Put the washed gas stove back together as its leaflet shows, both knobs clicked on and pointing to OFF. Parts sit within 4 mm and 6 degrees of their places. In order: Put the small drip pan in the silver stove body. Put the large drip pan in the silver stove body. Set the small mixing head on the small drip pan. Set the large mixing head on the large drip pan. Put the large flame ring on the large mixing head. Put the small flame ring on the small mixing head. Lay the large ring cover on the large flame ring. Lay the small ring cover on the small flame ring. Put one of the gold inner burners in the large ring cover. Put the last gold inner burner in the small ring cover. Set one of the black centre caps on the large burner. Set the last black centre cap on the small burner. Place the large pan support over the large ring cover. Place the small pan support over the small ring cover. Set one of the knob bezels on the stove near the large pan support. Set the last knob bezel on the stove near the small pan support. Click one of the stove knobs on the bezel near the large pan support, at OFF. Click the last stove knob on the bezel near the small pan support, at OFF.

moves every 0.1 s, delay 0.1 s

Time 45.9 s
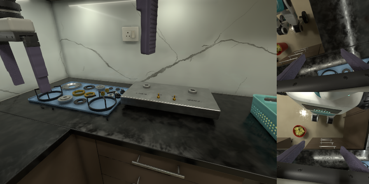C524 R522505281499600500410499543128e558473226 L423535335500600500409500542128e397488267 E525524

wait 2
L498501501500500501500
L495503501501501502500
L493506502501502504500
L491508503501503505500
L488510504502504507500
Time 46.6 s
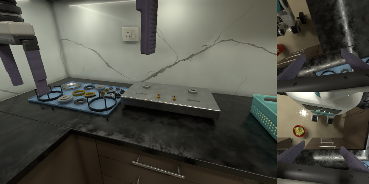C524 R522505281499600500410499543128e558473226 L420537336495600501411495545128e397489267 E525524

L485511505502505508500
L482512506502506509500
L480513507503508511500
L479513508503509513500
L478513509503510514500
